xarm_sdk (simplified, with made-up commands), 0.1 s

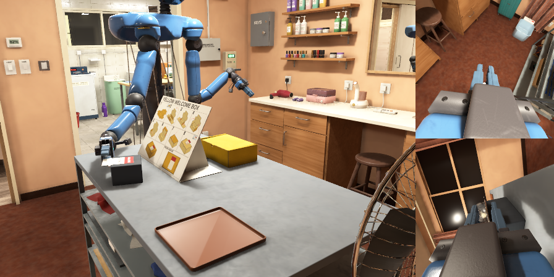R 427 -856 918, 73 -68 -7, -5 5 -100, 30. L 392 441 998, 77 0 -64, 0 -100 0, 12. Base. Camera 1432 -1627 1316, -54 80 -26, 83 56 -3
right.set_servo_cartesian([427.0, -855.9, 917.8, -94.0, 0.3, -133.3])
right.set_gripper_position(272)
left.set_servo_cartesian([392.0, 441.3, 998.2, -179.9, -49.9, -0.1])
left.set_gripper_position(109)
base.move(0.0, 0.0, 0.0)

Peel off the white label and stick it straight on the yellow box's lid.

right.set_servo_cartesian([434.8, -863.4, 915.5, -94.2, 0.3, -133.3])
base.move(0.2, 0.0, 0.0)
